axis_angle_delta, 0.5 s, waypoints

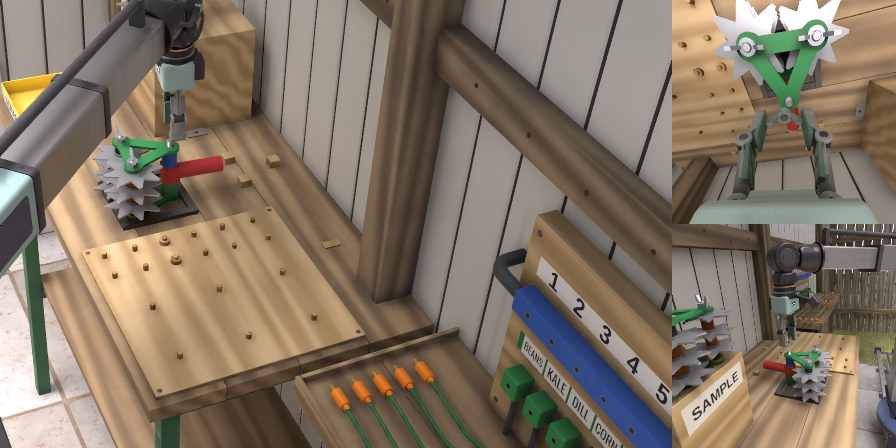R 621 -578 127, -1 0 -100, 99 -17 -1, 42. Base. Camera -866 -1 1184, 67 -41 -62, -46 -88 10

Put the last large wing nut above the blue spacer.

position: 0.9 0.5 0.0; rotation: -0.01 -0.11 0.99 4.7; gripper: 3.0
